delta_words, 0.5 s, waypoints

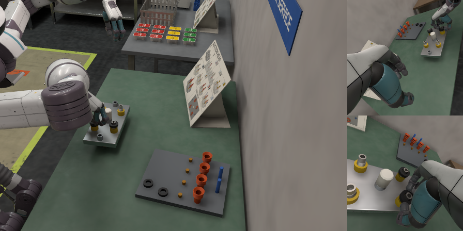R -281 880 1118, 1 100 0, 88 -1 -48, 20, tips 24 30 133, 26 86 135, 9 56 79. L -256 678 1570, 0 100 0, -62 0 78, 50, tips 21 -23 153, 30 -93 155, 6 -94 154. Base. Camera 981, 4 59 81, 100 -6 0

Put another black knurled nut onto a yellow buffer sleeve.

R right 23 up 37 near 23 open 9t500493500i499507500m500499511 L right 0 ccw 1 close 1t500500500i500500500m500500500 B500500500
